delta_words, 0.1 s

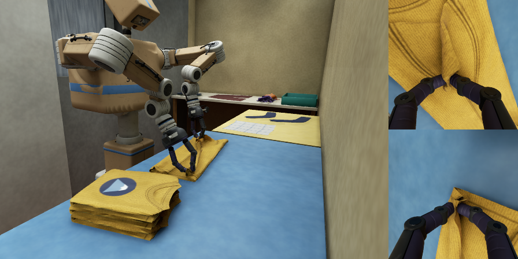R -6 330 733, 50 83 -24, -83 54 15, 1, tips 0 -5 147, 0 12 147. L 37 319 1067, 23 95 -21, 63 -31 -71, 1, tips 0 1 145, 0 -16 145. Base. Camera 1169, 1 26 97, 100 -2 0

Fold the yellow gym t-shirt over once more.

R down 4 near 1 tipnear 1 tipright 1 close 1t500518491i500476488 L left 4 down 9 away 1 cw 1 tipright 1 close 1t500487493i500520492 B500500500
